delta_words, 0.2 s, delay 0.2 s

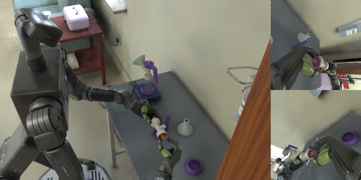R 132 966 727, -33 6 94, 94 11 32, 25, tips 15 27 124, 23 67 125, 6 67 125, -10 40 65, -21 39 59. L 92 972 839, 31 -7 -95, -88 -40 -26, 38, tips 15 -20 124, 24 -74 125, 6 -73 125, -10 -42 56, -22 -42 51. Base. Camera 1095, 0 68 74, 100 0 0

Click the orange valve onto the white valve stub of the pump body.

R left 2 down 1 away 6 close 10t500505500i500495500m500495500r499500501l500499501 L right 0 close 15t502478495i498511498m500511497r500500500l500500500 B500500500
